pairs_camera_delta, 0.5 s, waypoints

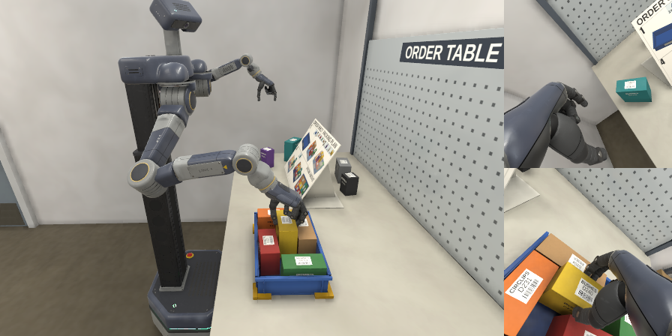R 105 158 811, 3 92 38, 100 -3 0, 48, tips 15 15 125, 24 77 126, 7 77 126, -10 43 56, -22 41 51. L 87 -396 1536, 2 92 40, -100 0 5, 51, tips 15 -1 124, 15 -92 126, 6 -44 74, -10 -40 66, -21 -40 59. Base. Camera 1421, -2 -92 -40

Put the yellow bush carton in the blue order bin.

R: position x=+0 y=+9 z=+5 rotation rx=+0.0 ry=+0.1 rz=+0.0 grip=-15 thumb thumb_x=+0 thumb_y=+12 thumb_z=-2 index index_x=-1 index_y=-4 index_z=-1 middle middle_x=+0 middle_y=-7 middle_z=-2 ring ring_x=+0 ring_y=+0 ring_z=+0 little little_x=+1 little_y=-1 little_z=+1 | L: position x=+0 y=+0 z=+0 rotation rx=-0.1 ry=-0.1 rz=-0.1 grip=-1 thumb thumb_x=+0 thumb_y=+0 thumb_z=+0 index index_x=+0 index_y=+0 index_z=+0 middle middle_x=+0 middle_y=+0 middle_z=+0 ring ring_x=+0 ring_y=+0 ring_z=-1 little little_x=+0 little_y=+0 little_z=+0 | base forward=+0 left=+0 turn_left=+0.0
